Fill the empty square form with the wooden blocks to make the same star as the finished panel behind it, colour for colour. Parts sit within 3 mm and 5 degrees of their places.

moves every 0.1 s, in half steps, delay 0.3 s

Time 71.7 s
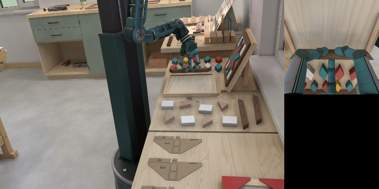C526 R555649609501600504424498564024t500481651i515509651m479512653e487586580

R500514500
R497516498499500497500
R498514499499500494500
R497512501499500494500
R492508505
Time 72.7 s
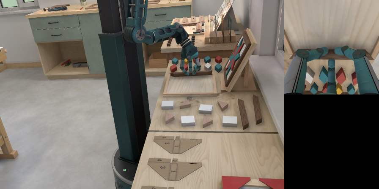C526 R555655610503600505424499565023t500482651i515509651m479512653e487586580

Rt500502499
hold
hold
Rt500500499i497498498m510494496
Rt500496501i503502500m504498498
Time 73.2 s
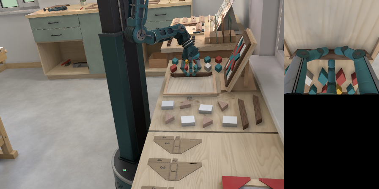C526 R555656610500600506423496564023t500482651i515509651m479512653e488586582

Rt500490501i509505501m498501499
Rt500489502i511506502m495503500
Rt500491501i510506502m495503500
Rt500496501i505503501
R500496500t500499500m499501500
R500490500
R500482500i499500500
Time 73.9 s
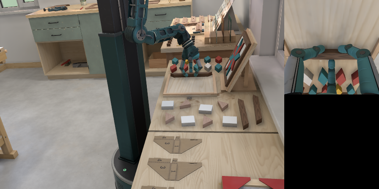C526 R555656610500600506423496563043t500470652i526515652m474515652e488586582

R500478500
R502480494
R505484484500502500500
R511488464497506501500
R518490438497510501500
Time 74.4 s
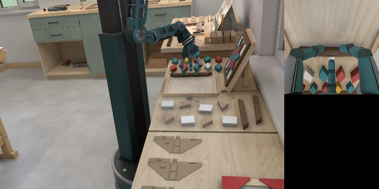C526 R555652610500600506423496563044t500470652i526515652m474515652e487586582

R525490416497512501500
R531492399497514501500
R535492387496516500500
R534494384496516500500
R536496385496516500500
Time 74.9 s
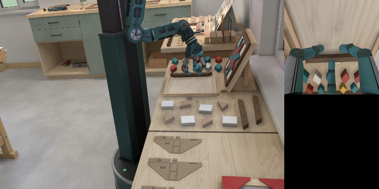C526 R560649594499600504428496569044t500470652i526515652m474515652e484586591

R535496382496516500500
R535496382496516500500
R538498384496516500500
R540500386496516500500
R542500387497516501500
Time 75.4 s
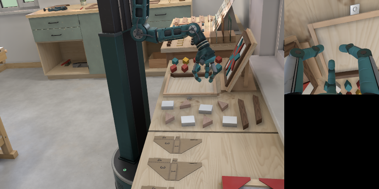C526 R569648563500600502440498580044t500470652i526515652m474515652e499589598

R543502388497516501500
R545504389497516501500
R547506390497518501500
R550508392497518501500
R548512403498516499500
